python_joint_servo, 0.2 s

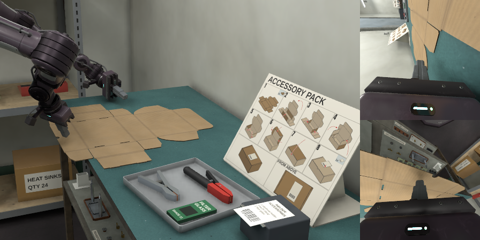R joints 75 40 -118 126 -32 -41 110, 329 -18 35, 29 37 -88, -69 72 8, 0. L joints 43 55 -77 56 -6 58 132, 583 298 47, 45 -85 -26, -1 29 -96, 0. Torso joints 782. Base. Camera 268 -1602 660, 26 90 -35, 96 -27 1
right.servo_j([1.305, 0.692, -2.058, 2.196, -0.550, -0.717, 1.914])
right.gripper.move(0.000)
left.servo_j([0.743, 0.953, -1.338, 0.976, -0.099, 1.014, 2.300])
left.gripper.move(0.000)
torso.move(0.782)
base.move(0.000, 0.000, 0.000)

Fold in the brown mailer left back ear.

right.servo_j([1.271, 0.655, -2.065, 2.192, -0.536, -0.759, 1.912])
left.servo_j([0.711, 0.877, -1.285, 0.854, -0.089, 1.110, 2.338])
left.gripper.move(0.001)
